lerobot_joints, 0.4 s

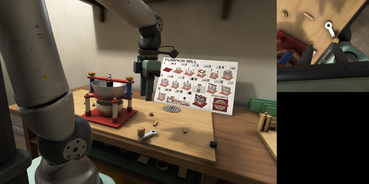R joints 25 -17 3 128 2 69 27, 295 -99 966, 0 1 -100, -77 -64 -1, 48. Torso joints 357. Base. Camera -199 -274 1117, 89 37 -26, 39 -92 5
{"j1.pos": 25.4, "j2.pos": -17.2, "j3.pos": 2.9, "j4.pos": 128.0, "j5.pos": 1.5, "j6.pos": 69.3, "j7.pos": 27.4, "grip.pos": 44, "t1.pos": 357.4, "forward.pos": 0.0, "left.pos": 0.0, "turn_left.pos": 0.0}

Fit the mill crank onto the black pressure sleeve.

{"j1.pos": 24.5, "j2.pos": -10.1, "j3.pos": -3.0, "j4.pos": 134.6, "j5.pos": 0.1, "j6.pos": 55.5, "j7.pos": 7.8, "grip.pos": 44, "t1.pos": 357.5, "forward.pos": 0.0, "left.pos": 0.1, "turn_left.pos": 0.0}
